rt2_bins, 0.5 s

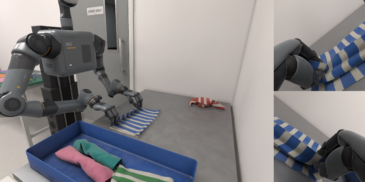R 393 -49 832, 47 1 -88, 88 -1 47, 0, tips 17 46 121, 24 57 125, 6 55 123, -13 52 121. L 411 184 830, 47 0 -88, -88 0 -47, 0, tips 18 -47 120, 24 -57 124, 6 -56 124, -13 -52 121. Base. Camera 855 -632 1260, -46 83 -32, 88 48 0

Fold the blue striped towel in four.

0 124 128 129 128 136 128 210 126 106 134 129 143 132 128 137 130 127 137 128 124 128 128 128 136 128 203 126 152 135 129 113 132 128 117 131 127 119 128 128 128 128
